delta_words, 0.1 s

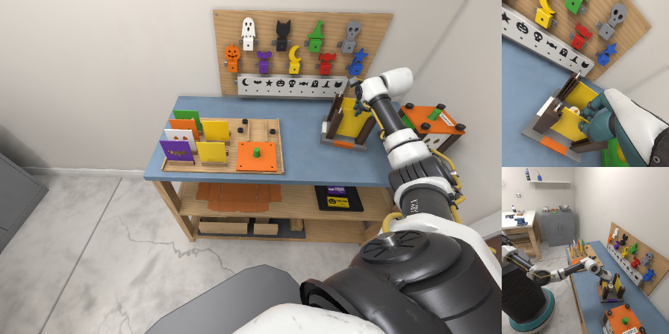R 420 474 667, -1 100 9, 27 -9 96, 0, tips 15 40 123, 23 51 126, 7 52 124, -10 40 59, -21 38 54. Base. Head -29 49. Camera 641, 1 78 63, 100 -1 0

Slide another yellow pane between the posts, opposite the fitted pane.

R down 17 near 1t505532483i496480490m498486492r500500500l501500500 B500500500 E500499
